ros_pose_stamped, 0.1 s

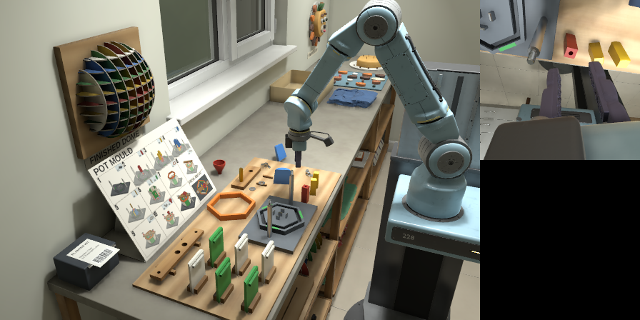R 79 -407 164, 1 0 -100, -93 -37 -1, 30. Base. Camera 1232 -65 784, -80 -38 -45, -42 91 -2
pose: {position: {x: 0.0793, y: -0.4074, z: 0.1637}, orientation: {x: -0.827, y: 0.562, z: -0.001, w: 0.003}}
gripper: {position: 0.0302}
base: {forward: 0.0000, left: 0.0000, turn_left: 0.000}

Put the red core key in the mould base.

pose: {position: {x: 0.0747, y: -0.3929, z: 0.1174}, orientation: {x: -0.726, y: 0.688, z: 0.001, w: 0.002}}
gripper: {position: 0.0277}
base: {forward: -0.0001, left: 0.0000, turn_left: 0.000}
